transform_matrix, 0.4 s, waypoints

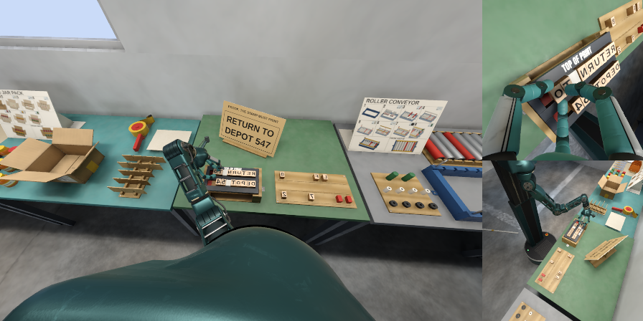R 458 244 928, 15 -54 -83, -73 -63 28, 26, tips 0 -26 152, 11 7 148, -22 13 152. Base. Camera 101 20 1554, 57 16 -81, 27 -96 0
matrix: 0.672 -0.725 0.149 0.458 -0.557 -0.628 -0.543 0.244 0.487 0.282 -0.826 0.928; gripper: 0.026; thumb: 0.000 -0.026 0.152; index: 0.011 0.007 0.148; middle: -0.022 0.013 0.152
base: 0.000 0.000 0.000

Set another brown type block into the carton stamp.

matrix: 0.672 -0.725 0.149 0.458 -0.557 -0.628 -0.543 0.244 0.487 0.282 -0.827 0.928; gripper: 0.032; thumb: 0.000 -0.028 0.152; index: 0.013 0.008 0.148; middle: -0.024 0.014 0.152
